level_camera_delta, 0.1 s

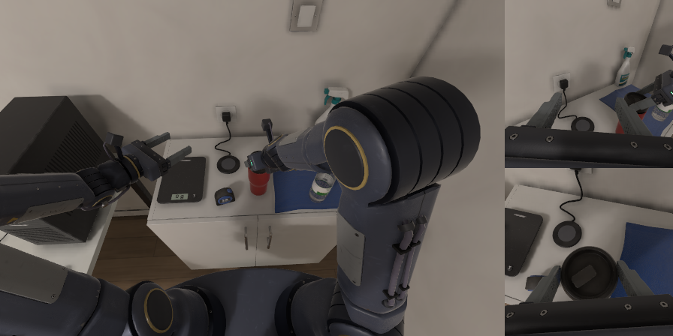R 25 564 453, -23 80 55, 92 0 39, 80. L -212 448 417, 59 21 78, 80 0 -60, 78. Camera 745, 0 80 60, 100 0 0

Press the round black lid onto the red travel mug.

R500506500500500500490
